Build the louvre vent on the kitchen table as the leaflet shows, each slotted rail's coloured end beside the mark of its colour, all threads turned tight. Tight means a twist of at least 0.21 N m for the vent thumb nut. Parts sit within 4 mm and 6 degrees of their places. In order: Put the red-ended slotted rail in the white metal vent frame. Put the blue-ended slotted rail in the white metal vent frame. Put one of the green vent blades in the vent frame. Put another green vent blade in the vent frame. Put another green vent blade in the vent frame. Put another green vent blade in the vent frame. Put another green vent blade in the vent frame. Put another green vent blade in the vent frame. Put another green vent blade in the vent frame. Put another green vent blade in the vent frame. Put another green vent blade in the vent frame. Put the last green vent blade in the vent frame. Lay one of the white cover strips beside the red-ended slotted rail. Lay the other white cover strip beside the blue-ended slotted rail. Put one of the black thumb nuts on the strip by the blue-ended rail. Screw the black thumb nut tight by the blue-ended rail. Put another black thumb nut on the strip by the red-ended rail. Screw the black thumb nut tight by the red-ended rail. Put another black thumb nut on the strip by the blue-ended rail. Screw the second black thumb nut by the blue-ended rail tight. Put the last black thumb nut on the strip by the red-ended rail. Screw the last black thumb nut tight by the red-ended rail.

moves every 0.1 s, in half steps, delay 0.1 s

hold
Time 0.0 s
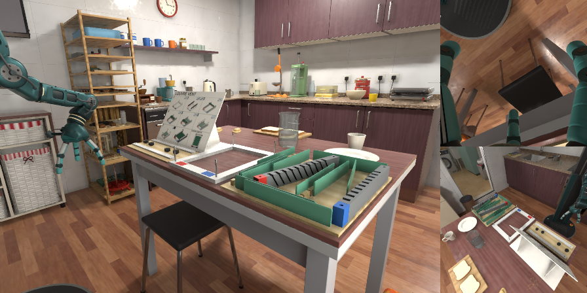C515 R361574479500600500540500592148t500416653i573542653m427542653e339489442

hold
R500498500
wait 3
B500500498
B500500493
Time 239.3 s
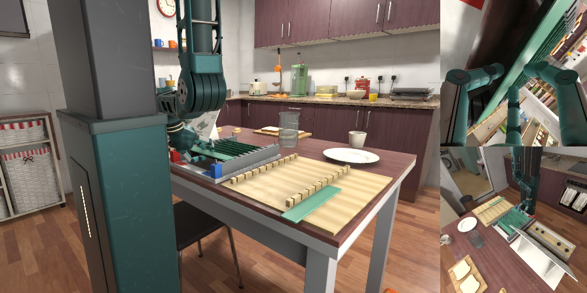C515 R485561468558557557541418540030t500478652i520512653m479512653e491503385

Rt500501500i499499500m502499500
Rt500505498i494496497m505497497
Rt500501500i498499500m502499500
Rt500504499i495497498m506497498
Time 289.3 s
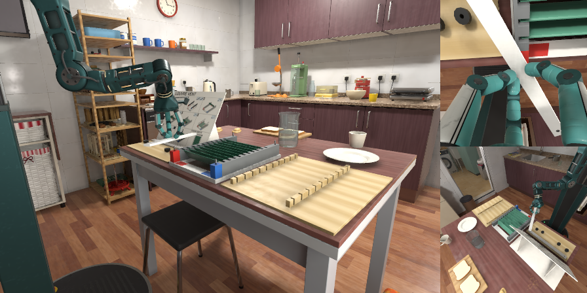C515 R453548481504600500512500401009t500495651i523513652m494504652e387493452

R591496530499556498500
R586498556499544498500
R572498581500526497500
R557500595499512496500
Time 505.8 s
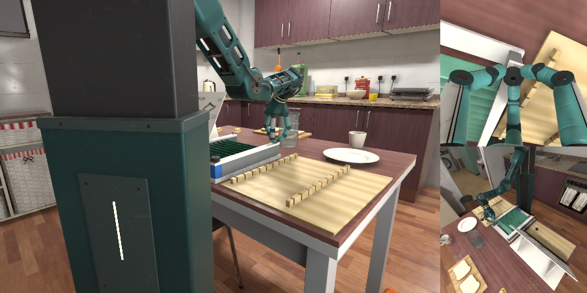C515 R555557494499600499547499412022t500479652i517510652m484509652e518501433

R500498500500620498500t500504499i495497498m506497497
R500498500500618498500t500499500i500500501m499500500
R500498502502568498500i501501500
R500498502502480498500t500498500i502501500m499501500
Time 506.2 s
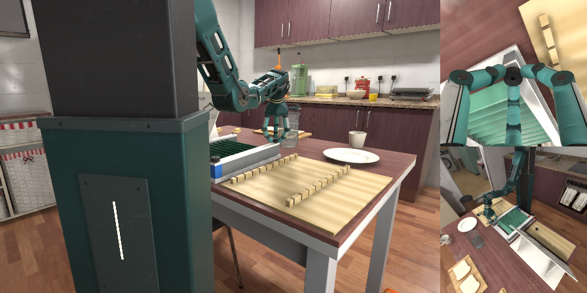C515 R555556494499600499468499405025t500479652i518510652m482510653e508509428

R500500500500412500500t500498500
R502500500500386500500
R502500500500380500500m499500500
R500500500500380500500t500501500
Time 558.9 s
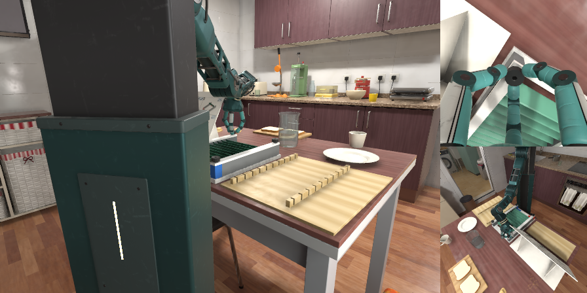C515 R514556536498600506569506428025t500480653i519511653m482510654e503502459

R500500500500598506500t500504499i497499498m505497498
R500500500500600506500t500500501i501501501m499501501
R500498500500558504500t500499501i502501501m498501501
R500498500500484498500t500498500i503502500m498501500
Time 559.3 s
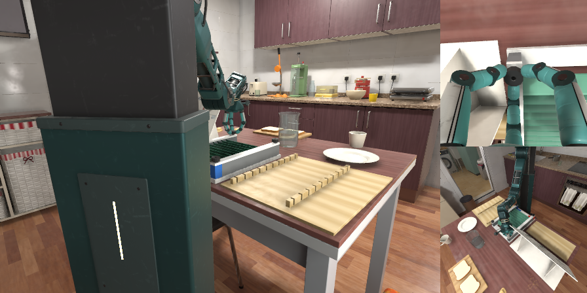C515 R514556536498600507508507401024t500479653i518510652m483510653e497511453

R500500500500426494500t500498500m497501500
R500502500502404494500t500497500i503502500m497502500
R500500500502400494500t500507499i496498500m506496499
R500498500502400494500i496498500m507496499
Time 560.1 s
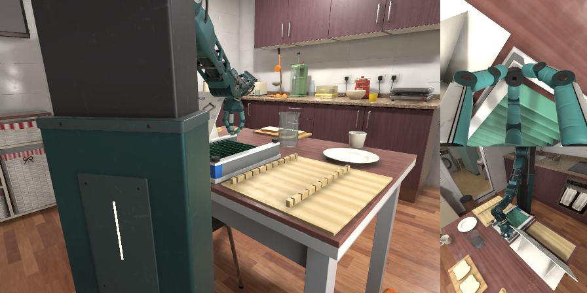C515 R514556536499600506570506429024t500481654i519511653m482510654e503502459

R500500500498600506500t500505498i495497498m506497497
R500500500498600506500t500501500i501500501m499501501
R500498500502558504500t500499501i502501501m498501501
R500498500502484498500t500498500i503502500m497501500
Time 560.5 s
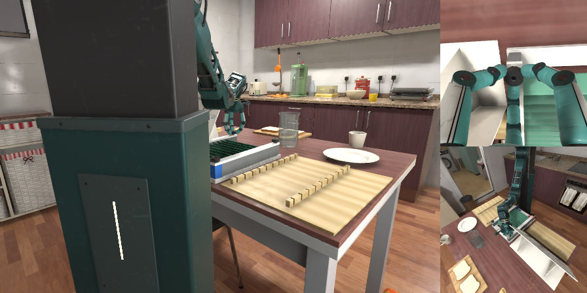C515 R514556536498600506508506401024t500480654i518510652m483510654e497511453

R500500500500424494500m497502500
R502500500502404492500t500497499i503502500m497502500
R500500500502400494500t500504499i496497500m507496499
R500500500502400494500t500503499
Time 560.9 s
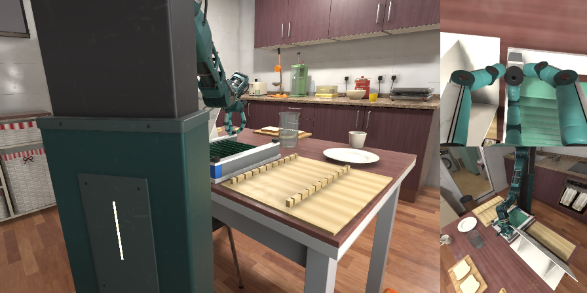C515 R514556536499600506540506409030t500478654i521512652m480512654e500508455

R500498502502442498500t500503499
R502498502500518502500t500503499i498499499m504498498
R500500500498576506500t500507497i494496497m509495495
R500500500498596506500t500511496i490494495m513492493
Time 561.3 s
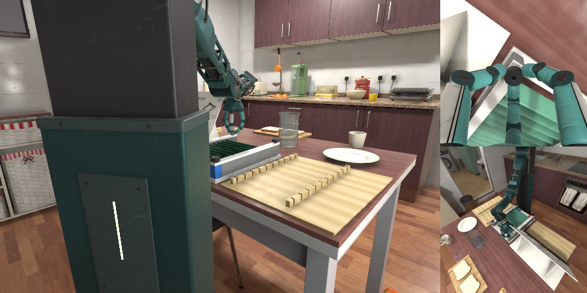C515 R514556536499600506570506428025t500479653i518511653m483510654e503502458

R500500500500600506500t500505498i495497498m507496497
R500498500500598506500t500499500i501500501m499500501
R500498500t500498500i502501501m498501501
R500500500500484498500t500498500i503501500m498501500
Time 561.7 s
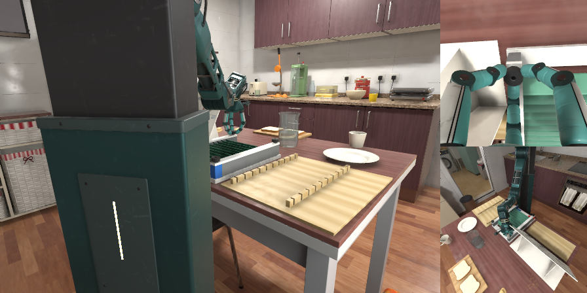C515 R514556536498600506517507402023t500480653i518510652m484509654e497511453

R500500500500426494500t500497500i503502500m498501500
R500500502502402494500t500497500i503502500m497502500
R500500502502400494500t500507499i495497499m508495498
R500500500502400494500t500507499i494497499
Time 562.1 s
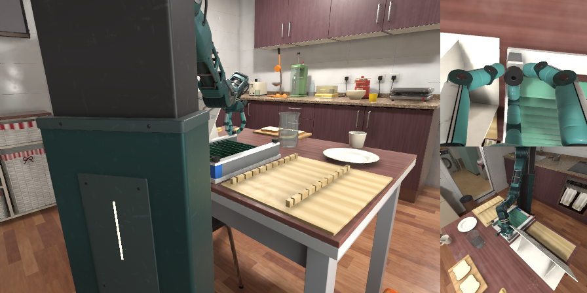C515 R514556536499600506540506409030t500476653i521512653m481511654e500508455

R498498500502422496500
R500498500502458500500t500502499i497498499m506497497
Rt500506497i492496496m511494494
Rt500509496i488493494m515491492
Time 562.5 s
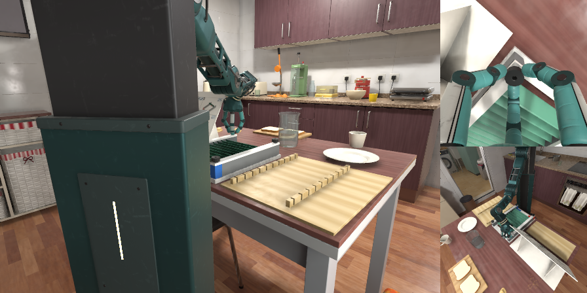C515 R514556536498600507581505441024t500480653i519511653m483510655e505498461

Rt500510495i487493493m516491491
hold
Rt500507497i491495496m511494494
R502496504
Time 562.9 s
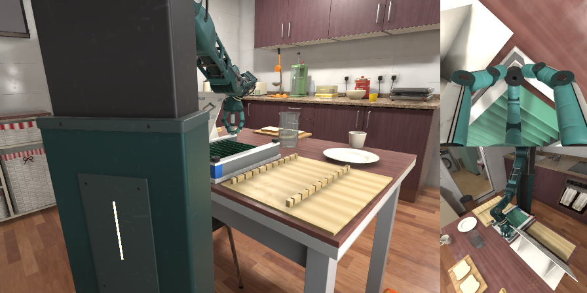C515 R514556536498600507581506442022t500481652i518510652m484509654e505497461

hold
Rm513493494
Rt500508497i490494495m514492493
Rt500509496i489494494m515491492
R500496502500506500500i488493494m516491492
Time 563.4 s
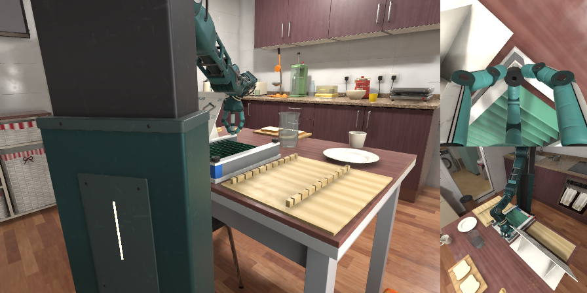C515 R514556536498600506581506442023t500480652i518510652m483510654e505497461

R500496502500538502500
R500496502500574504500
R500496502500596504500t500509496
R500496502500600506500t500507497i491495496m512493494
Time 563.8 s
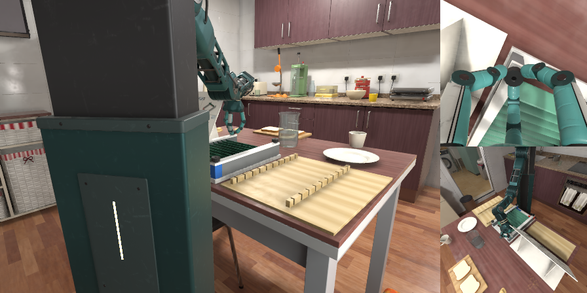C515 R514556536498600506557506418022t500481652i518510652m484509654e503503458

R500496502500600506500t500502499i497498499m504498498
R500496502500586506500t500499500i501500500m499500500
R500496500500522500500t500499500i501501500m499501500
R500500498500450496500t500498500i501501500m499501500
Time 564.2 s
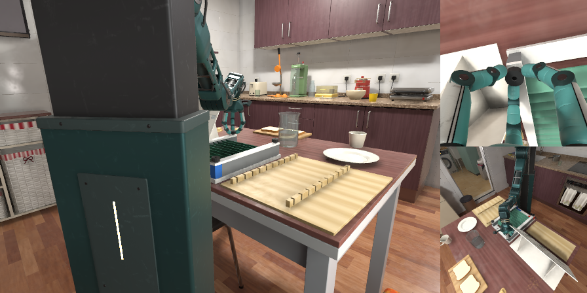C515 R514556537498600507499507400025t500480652i519511653m482511654e496511453

R502502498500410492500t500497500i501501499m498501499
R502502500502402494500t500503500i499499500m504498498
R500500500502400494500t500505500m504498498
R500500500502412496500i500500501m503499499
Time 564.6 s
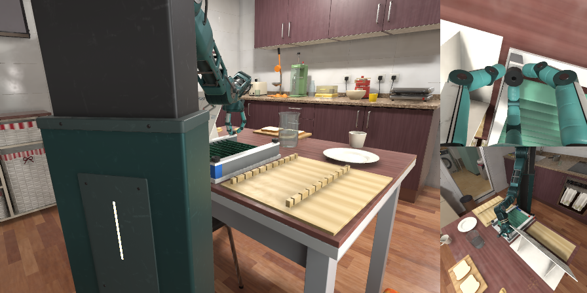C515 R514556537499600507556506417027t500479653i520511653m481511653e501506456

R500500500500478500500t500501499i498499499m504498498
R502500498498550504500t500503498i493496497m509495496
R502500498498590506500t500507496i489494494m514492493
R500500500498600508500t500507497i492495496m511494495
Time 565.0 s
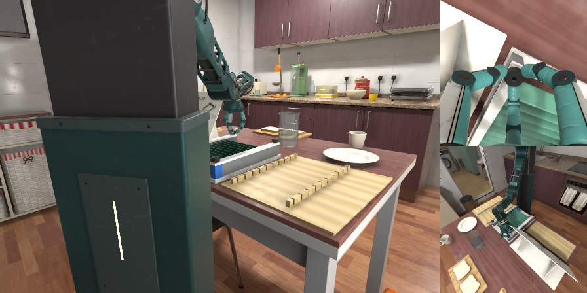C515 R514556537499600506557506418024t500481652i518510652m482510653e503503458

R500500500498600506500t500502499i498499499m503498499
R498498500500586506500t500499500i502501501m498501500
R498498500502522500500t500498500i503502501m497502500
R500500500502452496500t500498500i503502500m497502500
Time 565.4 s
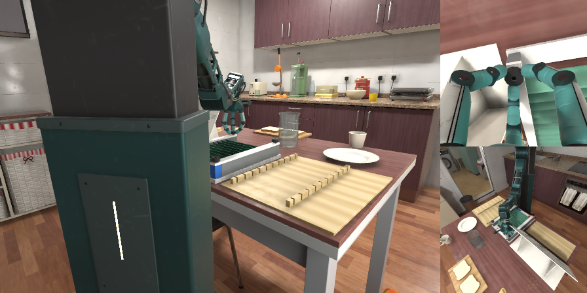C515 R514556537498600507499507400025t500480652i519511652m481511653e496511453

R500502498500410494500t500497500i503502500m497502500
R500502500500400494500t500503500i497498500m504498499
R500500500502400494500t500505500m506497499
R500498502502414496500
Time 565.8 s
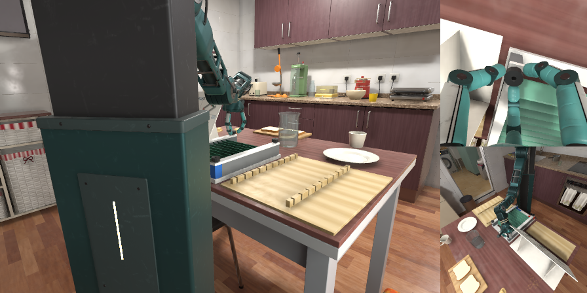C515 R514556537499600506556506417028t500479652i520512653m480511653e501506456

R500498500500478500500t500499500i495497500m501500500
R502498500500550504500t500503499i495497498m505497498
R500500498500590506500t500507497i492495496m510494495
R498500500498598506500t500507497m509495496
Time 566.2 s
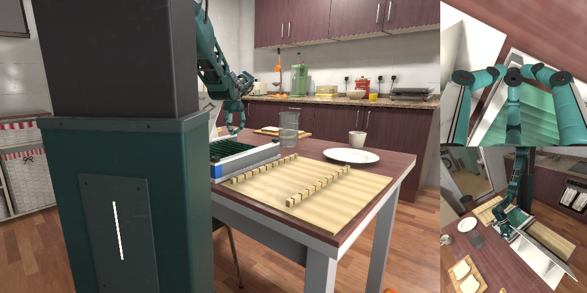C515 R515556537499600506564506423024t500480653i517510653m481511653e503503458

R498500500498600506500t500502499i498499499m502499499
R498498500500588506500t500499500i501501501m498501501
R498498500502522500500t500498501i502501501
R498500500500450496500t500497500i502501500m497502500
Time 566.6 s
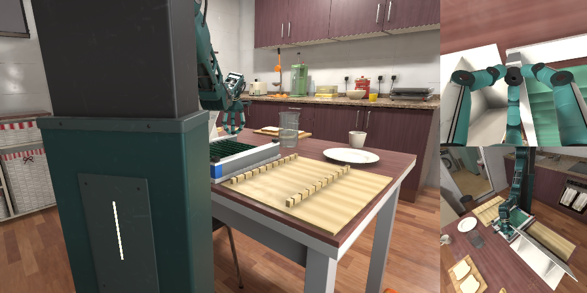C515 R514556537498600507498507400025t500480653i518510653m481511653e496511453

R500502500500410494500t500496500i502501500m497502500
R502500502502400494500t500505499i498499499m505497499
R502500502502400494500i498499499
R500498500502414494500
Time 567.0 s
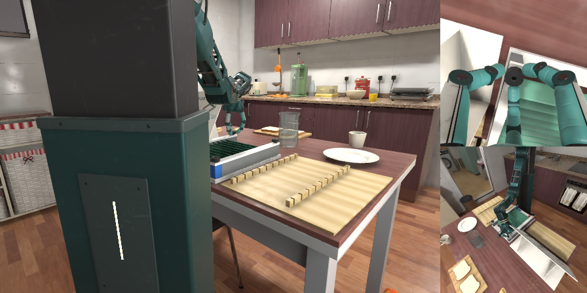C515 R514556537499600506556506417027t500479653i519511653m481511653e501506456

R500498500502478500500t500501499i497498499m503498498
R502500500500550504500t500504498i492496497m508496496
R502500500498590506500t500508496i488493495m512493494
R500500500498598506500t500507497i492495496m509495496
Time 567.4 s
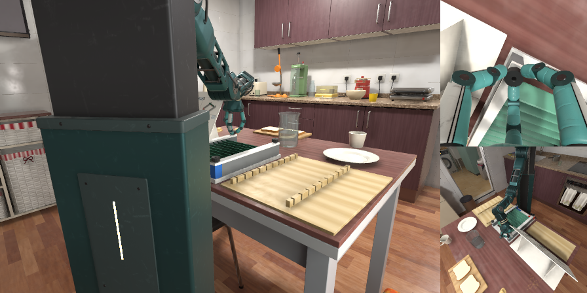C515 R514556537498600506557506418023t500481653i517510653m482510653e503503458

R498500500500600506500t500502499i498499499m503499499
R498498500500588506500t500499500i502501500m499501500
R498498500500522502500t500498500i502501500m498501500
R500500500500450496500t500498500i503501500m498501500
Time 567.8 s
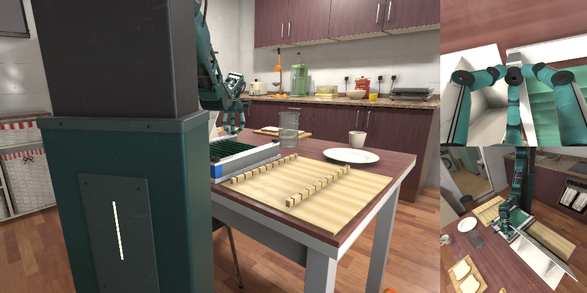C515 R514556537498600507498507400025t500480653i519511653m481511653e496511453

R500500500502410492500t500497500i502501500m497502500
R500500500502402494500t500503500i497498500m504498500
R500500500502400494500t500505500i495497500m505497500
R500498500502412496500
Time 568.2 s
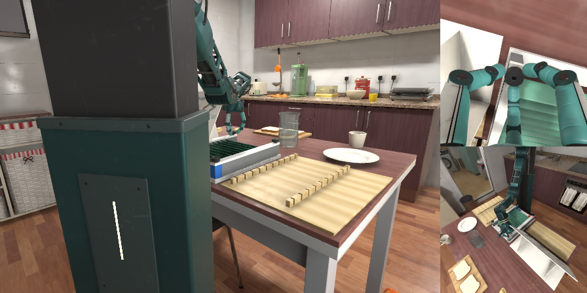C515 R514556537499600506555506417027t500479653i519511653m481511653e501506456

R500498500502478500500t500501499i498499499m503499499
R502500500500550504500t500504498i494496497m507496496
R500500500498590506500t500508496i490494494m512493493
R500500500498600506500t500507497i492495496m510494495
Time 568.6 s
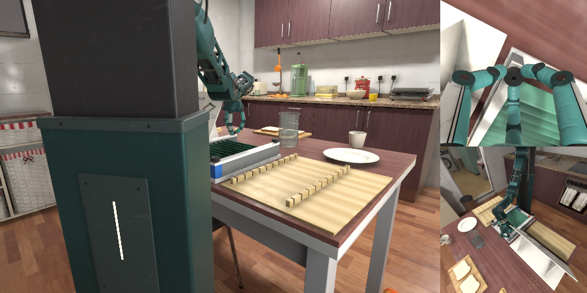C515 R514556536498600507557506418023t500480653i517510653m482510653e503503458

R500500500498600506500t500502499i498499499m503499499
R500498500500586506500t500499500i501501501m499501501
R498498500500522502500t500498501i502501501m498501501
R498500500502450496500t500497500i503501500m498501500
